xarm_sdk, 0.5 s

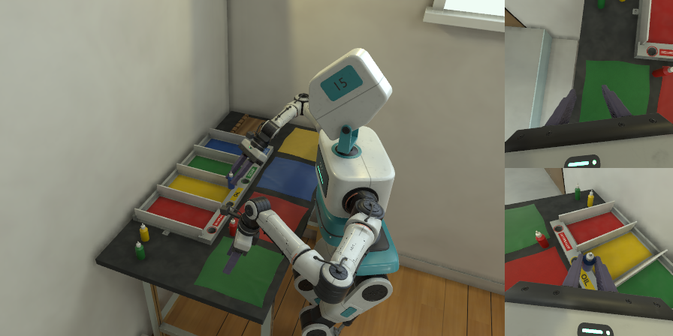R 464 -203 939, 62 34 -70, 49 -87 0, 29. L 474 254 959, 34 -6 -94, -18 -98 0, 64. Base. Camera 454 1217 2058, -4 -80 -60, -100 5 1
right.set_servo_cartesian([464.0, -203.3, 938.6, 179.7, -45.3, 29.3])
right.set_gripper_position(191)
left.set_servo_cartesian([473.6, 254.1, 959.4, -179.8, -20.0, -10.4])
left.set_gripper_position(425)
base.move(0.0, 0.0, 0.0)

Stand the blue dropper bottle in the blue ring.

right.set_servo_cartesian([414.1, -298.8, 938.6, 180.2, -45.0, 28.1])
right.set_gripper_position(167)
left.set_servo_cartesian([473.6, 254.2, 959.4, -179.7, -20.0, -10.4])
